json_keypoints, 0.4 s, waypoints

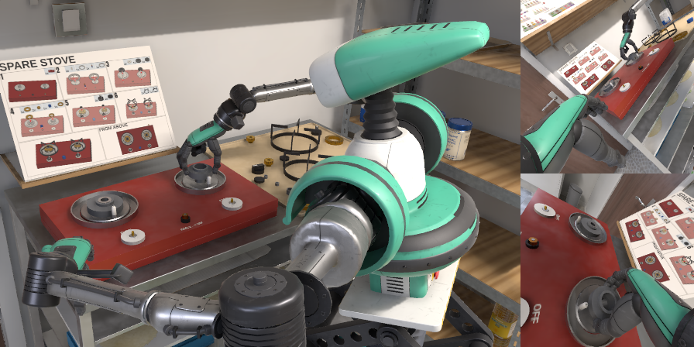R 563 -143 104, 2 0 -100, 85 53 1, 58, tips 15 10 124, 24 83 125, 6 84 125, -11 42 56, -22 42 51. L 479 382 120, 23 -32 -92, -52 76 -39, 90, tips 15 6 125, 21 -99 126, 4 -99 125, -12 -100 122, -28 -99 104. Base. Camera -115 938 729, 38 -81 -44, -89 -44 5
{"right": {"points": [560.9, -142.4, 224.1, 529.7, -163.6, 103.6, 595.9, -121.8, 104.6], "thumb": [15.4, 9.9, 124.3], "index": [23.8, 82.9, 125.4], "middle": [6.1, 83.7, 125.2], "ring": [-10.5, 42.3, 56.1], "little": [-22.0, 41.6, 50.8]}, "left": {"points": [451.2, 420.1, 230.7, 450.0, 423.4, 98.7, 507.3, 340.2, 141.9], "thumb": [15.4, 5.8, 124.8], "index": [21.0, -99.5, 125.7], "middle": [4.1, -98.8, 125.2], "ring": [-12.4, -99.9, 121.6], "little": [-28.0, -99.3, 104.4]}, "base": [0.0, 0.0, 0.000]}

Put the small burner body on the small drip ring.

{"right": {"points": [561.2, -142.3, 216.4, 536.4, -159.6, 96.0, 590.0, -125.7, 96.8], "thumb": [16.4, 31.2, 121.4], "index": [22.6, 72.0, 124.6], "middle": [6.1, 72.7, 123.2], "ring": [-10.7, 42.5, 55.8], "little": [-21.6, 41.6, 50.7]}, "left": {"points": [451.0, 420.1, 230.9, 449.8, 423.4, 99.0, 507.2, 340.1, 142.2], "thumb": [15.4, 5.9, 124.9], "index": [21.0, -99.6, 125.6], "middle": [4.1, -99.0, 125.2], "ring": [-12.4, -99.7, 121.6], "little": [-28.1, -99.9, 104.7]}}
